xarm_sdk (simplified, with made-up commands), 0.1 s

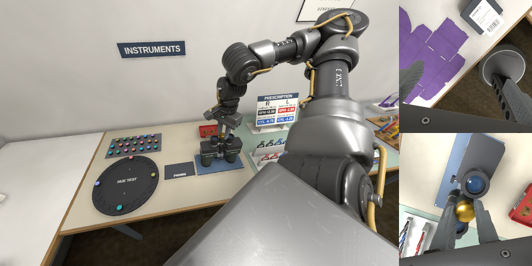R 366 -383 1066, 0 0 -100, 99 11 0, 24. L 372 528 1269, 0 0 -100, 0 -100 0, 110. Base. Head -39 44. Camera 115 -52 1464, 56 -45 -70, -63 -78 0
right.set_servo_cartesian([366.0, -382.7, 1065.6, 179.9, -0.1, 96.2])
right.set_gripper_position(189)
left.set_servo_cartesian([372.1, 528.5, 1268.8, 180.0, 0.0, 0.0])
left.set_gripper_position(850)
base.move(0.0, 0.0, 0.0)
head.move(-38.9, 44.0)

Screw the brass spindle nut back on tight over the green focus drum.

right.set_servo_cartesian([365.6, -382.1, 1065.5, 180.3, -0.3, 66.7])
right.set_gripper_position(0)
left.set_servo_cartesian([371.6, 528.6, 1268.9, 180.0, 0.0, 0.0])
